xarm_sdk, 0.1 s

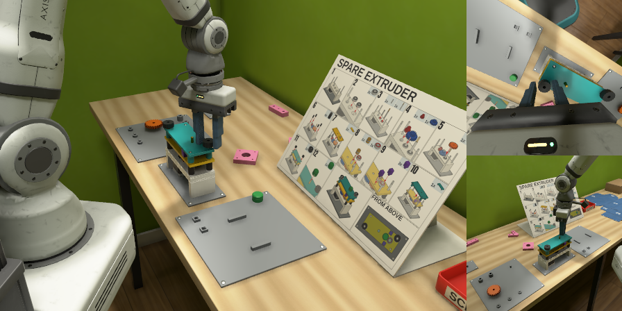R 372 -213 126, 0 0 -100, 36 93 0, 32. Base. Camera -485 -404 568, 87 14 -48, 16 -99 0
arm.set_servo_cartesian([371.7, -213.5, 125.9, -179.8, 0.2, 158.8])
arm.set_gripper_position(251)
base.move(0.0, 0.0, 0.0)

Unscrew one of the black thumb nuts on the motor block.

arm.set_servo_cartesian([371.9, -213.4, 126.8, -179.8, 0.2, 158.8])
arm.set_gripper_position(151)
